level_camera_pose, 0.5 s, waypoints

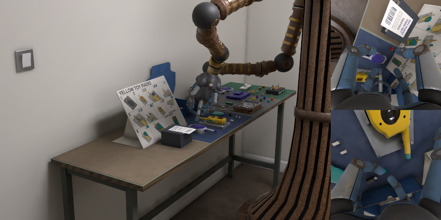R 180 760 2460, -22 98 3, -97 -22 14, 20, tips 0 -20 163, 146 0 158, 0 20 163, -145 0 159. L 164 615 2157, -34 94 9, -72 -20 -67, 80, tips 0 50 179, 50 0 179, 0 -50 179, -50 0 179. Base. Camera 783, 0 28 96, 100 1 0
R545690865478598503403478514020t500500500i500500500m500500500r500500500 L541654789466594509428480433080t500500500i500500500m500500500r500500500 B500500500

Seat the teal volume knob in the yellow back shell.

R545693865478598503403478514020r499500499 L541654789466594509428480433079t500499500
